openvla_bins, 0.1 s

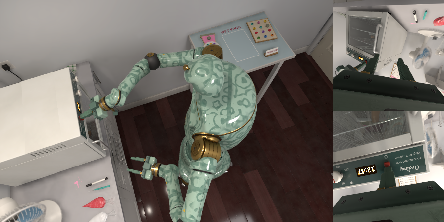R -409 26 1135, -87 44 24, 31 85 -42, 0. L -179 275 1195, -95 -13 28, -23 89 -39, 52. Base. Camera 1428, -8 -42 -91

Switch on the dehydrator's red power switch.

134 126 127 128 128 128 0 128 128 128 128 128 128 120 128 128 128
